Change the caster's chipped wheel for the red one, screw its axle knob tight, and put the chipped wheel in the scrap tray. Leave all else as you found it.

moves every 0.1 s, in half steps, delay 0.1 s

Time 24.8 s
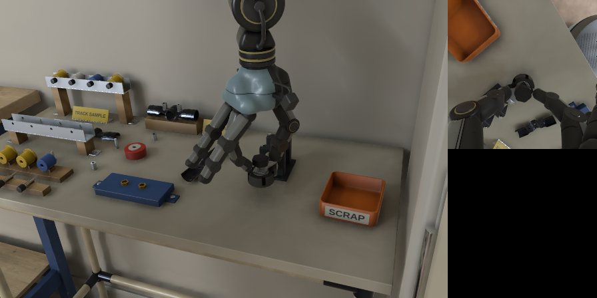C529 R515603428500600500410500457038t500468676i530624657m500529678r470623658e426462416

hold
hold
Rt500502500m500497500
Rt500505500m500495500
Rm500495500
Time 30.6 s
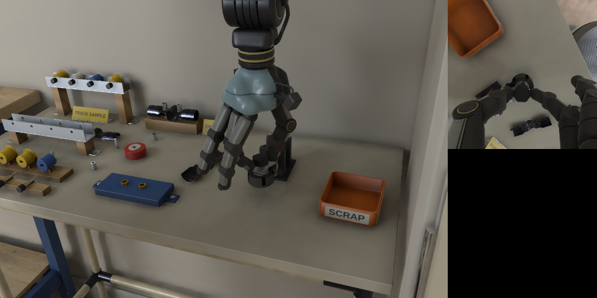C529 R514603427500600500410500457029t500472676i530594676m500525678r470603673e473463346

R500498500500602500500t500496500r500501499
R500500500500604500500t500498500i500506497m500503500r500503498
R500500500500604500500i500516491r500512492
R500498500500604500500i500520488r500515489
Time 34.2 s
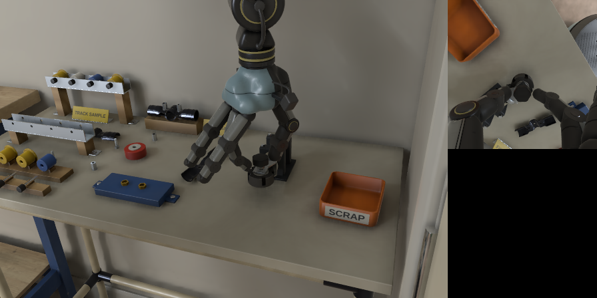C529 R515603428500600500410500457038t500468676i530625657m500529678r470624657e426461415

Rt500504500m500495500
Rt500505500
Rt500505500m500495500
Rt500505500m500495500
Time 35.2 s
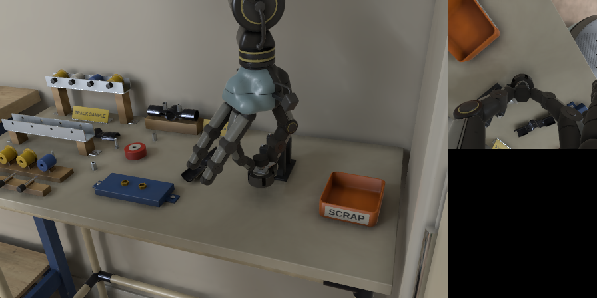C529 R515603428500600500411500455025t500474675i530619662m500523678r470619662e426461415

R500498498500406500500i500491506r500492506
R500498500500398500500i500493505r500492505
R500498500500396500500i500492505r500492505
R500498500500396500500i500492505r500492505
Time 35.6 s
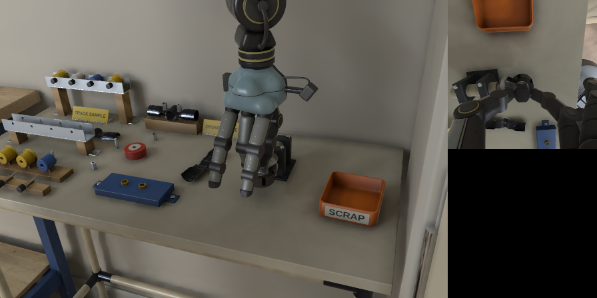C529 R515603428500600500457500410025t500474675i530610669m500523678r470609669e430458408

R500498500500396502500r500492505
R500498500500396502500i500495503r500492504
R500498500500394500500
R500498500500394500500i500497501m500478491r500496502
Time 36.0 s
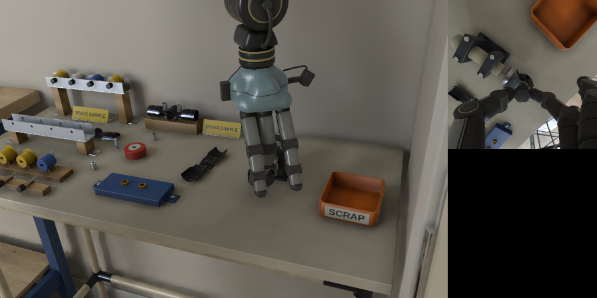C529 R515603427500600499530499405025t500475675i530602673m500523678r470599674e436455400

R500498500500396502500r500496502
R500498500500396502500i500498501
R500498500500396500500i500496502
R498498500500396500500
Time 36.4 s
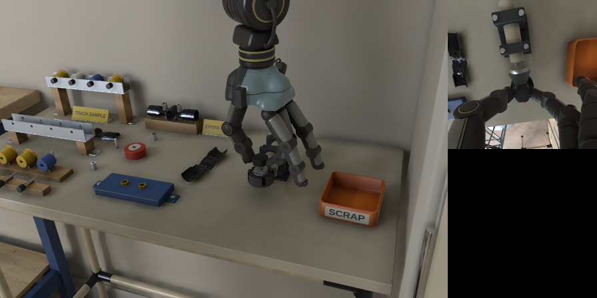C529 R515603427500600499588500452025t500475675i530599675m500523678r470595676e441453391

R498498500500396502500
R498500500500396502500
R498500500500396502500
R498498500500396502500
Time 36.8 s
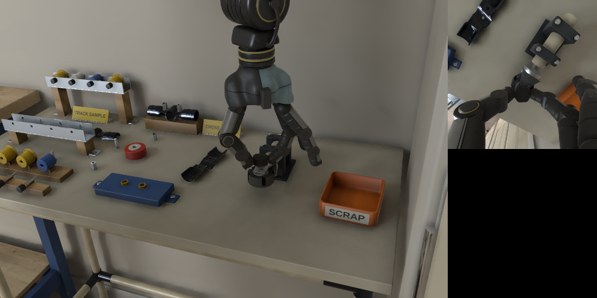C529 R515603427501600500597500524025t500475675i530596676m500523678r470595676e446452384

R498500500500396502500
R498500500500396500500
R498498500500396500500
R498500500500396502500
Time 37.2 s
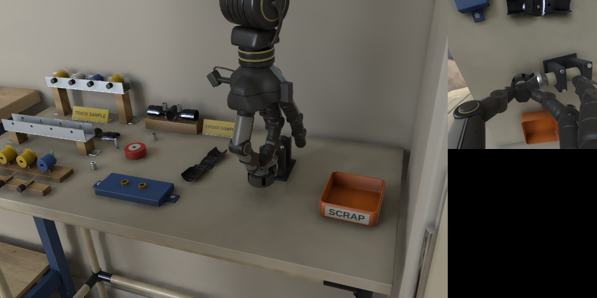C529 R515603427501600500554500584025t500475675i530596676m500523678r470595676e451452376

R498500500500396502500
R498498500500396502500
R496500499500396500500
R498500500498396500500
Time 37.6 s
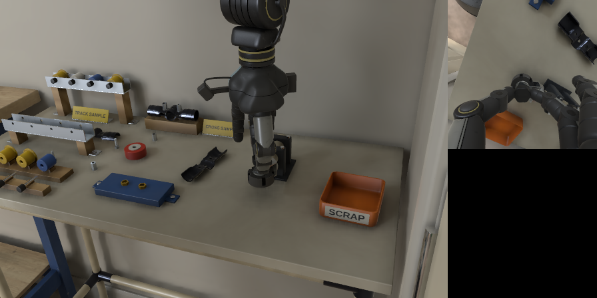C529 R515603427500600500483500598025t500475675i530596676m500523678r470595676e457453368

R498500500498396500500
R498500500498396502500
R498500498500396502500
R498500498500396500500e533520451
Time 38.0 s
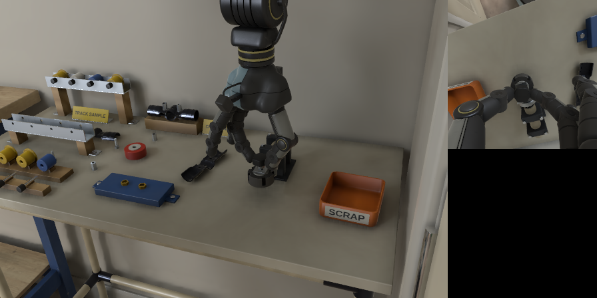C529 R515603427500600500420501560025t500474675i530596676m500523678r470595676e462456360

R498500500500396500500
R498500500500398500500
R498500500500398500500
R498500500500400500500
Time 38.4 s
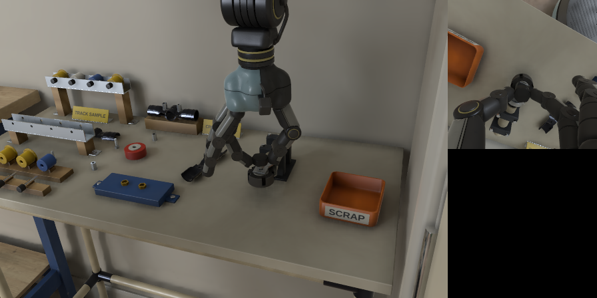C529 R514603427500600500400500490025t500474675i530596676m500523678r470595676e469460351

R500500500498400500500
R500498500498412500500
R500496500500448500500
R500494498
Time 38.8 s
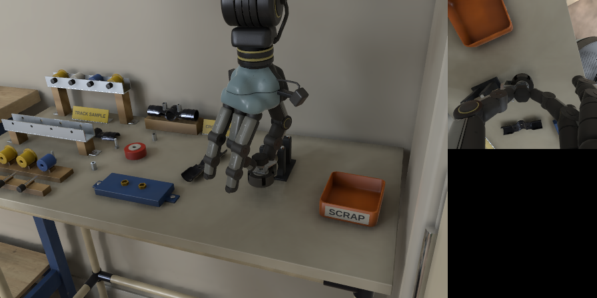C529 R514603427501600500427500431025t500474675i530596676m500523678r470595676e474465343

hold
hold
hold
R500480500
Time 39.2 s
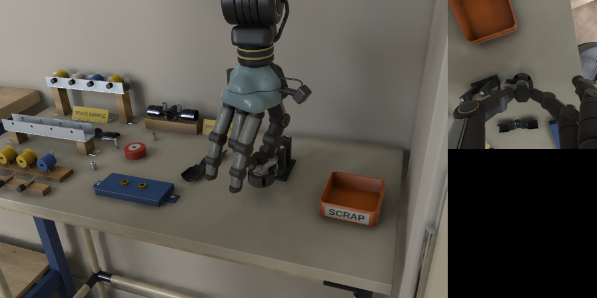C529 R514602427501600500429500430025t500474675i530596676m500523678r470595676e475465342

R498458502
R498442502
R493442507
R472456519500502502500
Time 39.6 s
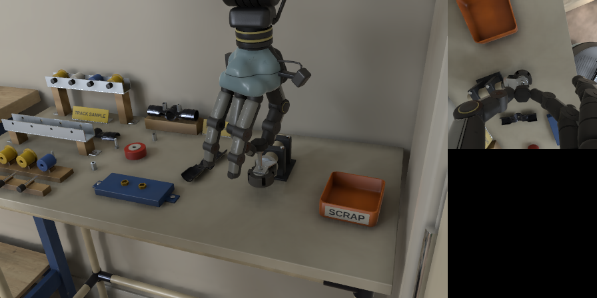C529 R514594427501600500429501430025t500474675i530596676m500523678r470595677e472462340

R447472537500504502500
R426492552500506500500
R416504558498506500500
R412508561500506500500
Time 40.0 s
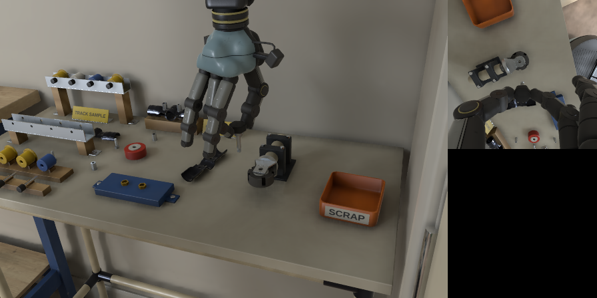C529 R502589435501600500427500432025t500474675i530596676m500523678r470595677e466457344

R411508563500508502500
R409508563500508502500
R409508563500506500500
R409508563500506500500
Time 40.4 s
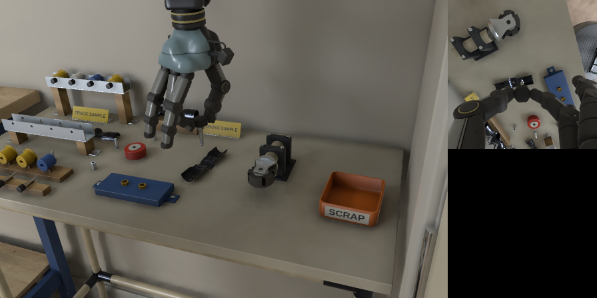C529 R484591448500600499423500436025t500474675i530596676m500523678r470595677e462455355

R410508561502506500500
R412508561502508500500
R412508561500506500500
R412508561500506502500e486508556
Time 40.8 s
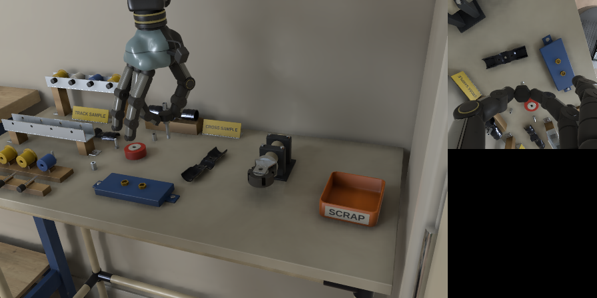C529 R466593461501600500420500440025t500474675i530596676m500523678r470595677e457454367

R414510562500506502500e488512557
R426518552502506502500
R440528542502506500500
R463532524502506500500
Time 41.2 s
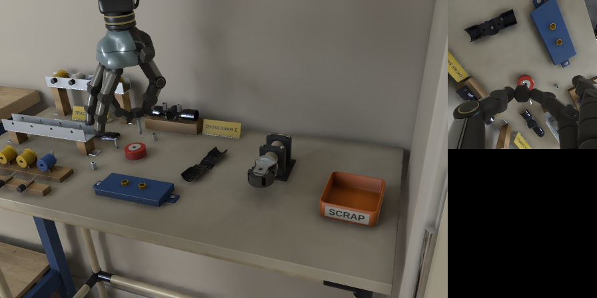C529 R449596472500600499417500444025t500474675i530596676m500523678r470595677e454456379

R484528511500504500500
R496516501
R500506500
hold
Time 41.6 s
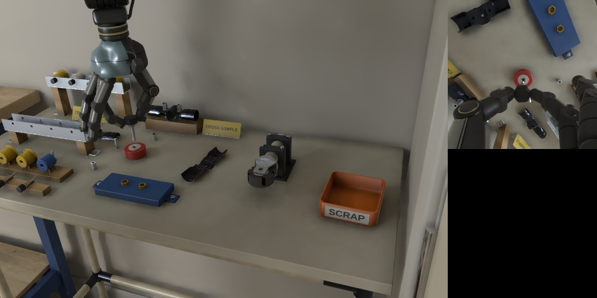C529 R445601475500600499416500446025t500474675i530596676m500523678r470595677e454459386

hold
R500502498
R498506498
R498510498
R498512498
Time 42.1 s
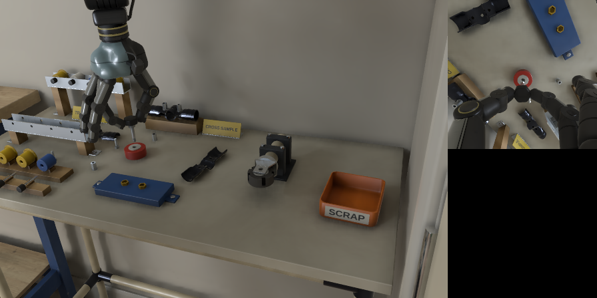C529 R445601474500600499416500446025t500474675i530596676m500523678r470595677e454459386

R498512498
R498510500
R500510500502500500500
R500510500
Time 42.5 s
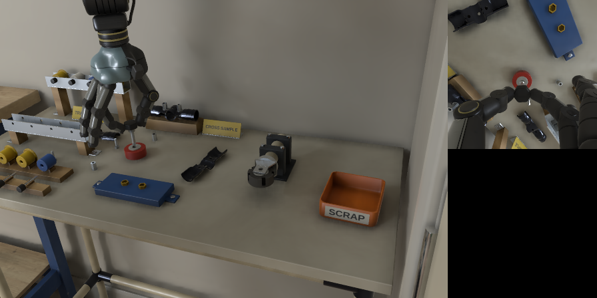C529 R445604474500600499416500446025t500474675i530596676m500523678r470595677e454460387

R500512498
R500512500
R500512500
R500510498
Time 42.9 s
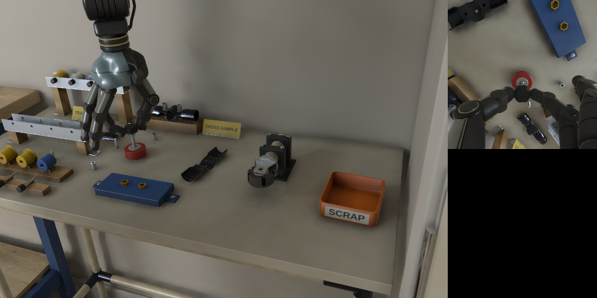C529 R445606474500600500416500446025t500474675i530596676m500523678r470595677e455461388

R500510498
R500510500t500515495i500499500m500479492
R500512500
R500512500
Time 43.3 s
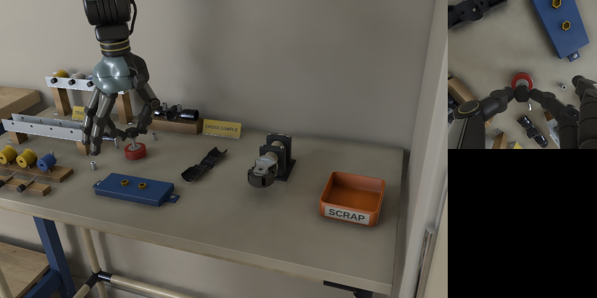C529 R445609474500600500416500446025t500474675i530595676m500523678r470595677e456462389

R500508500
R500504500
hold
hold
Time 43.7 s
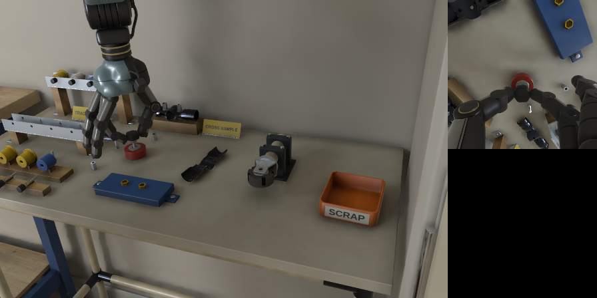C529 R445610474500600500416500446025t500474675i530595676m500523678r470595677e456463390

hold
R500500498500504500500t500507498m500489497
R500500498500508500500t500501500m500499500
R500500500500510500500t500499500m500501500
R500500500500510500500
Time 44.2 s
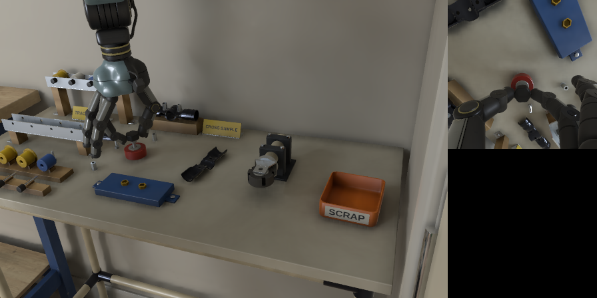C529 R445610474500600500414500449027t500474676i530595676m500524678r470595677e456462390

R500496500t500499500
R500492500t500499500m500500499
R500486500t500495500i500502499m500505500r500502499
R500480498t500490500i500515492m500510500r500516492
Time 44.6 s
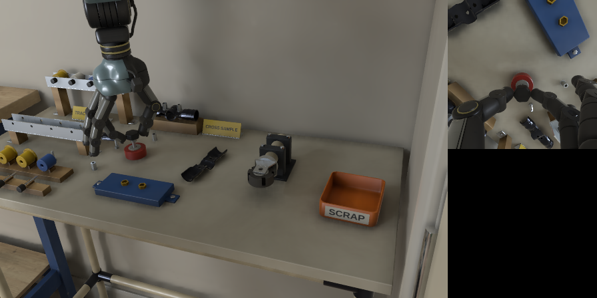C529 R445609474500600500412500452030t500472676i530595676m500525678r470595676e455462390

R503460496t500488500i500520489m500512500r500520488
R509446494500502500500t500488500i500519488m500512500r500520487
R534450478500512500500t500491500i500515489m500509500r500511491
R562468458500524500500t500494500i500510492r500510492
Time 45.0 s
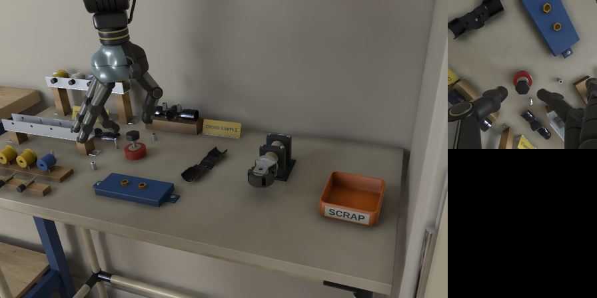C529 R446601473500600500412500453056t500460676i530615665m500539678r470614666e453458385

R585488444500532502500i500507494r500509492
R595498438500534502500r500508493
R599504435500534500500
R597502434500534500500
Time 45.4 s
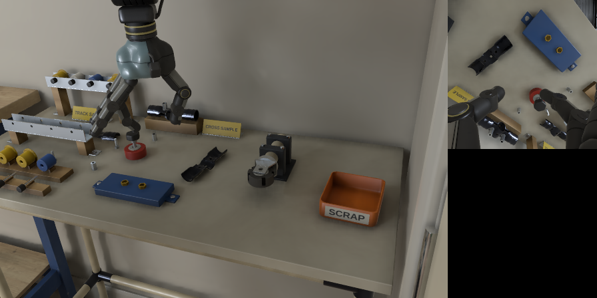C529 R464598462499600500404499474063t500456676i530624658m500542678r470622659e454454375

R598502432500534500500
R599502435500536500500
R599502435500536500500
R597502436498534498500
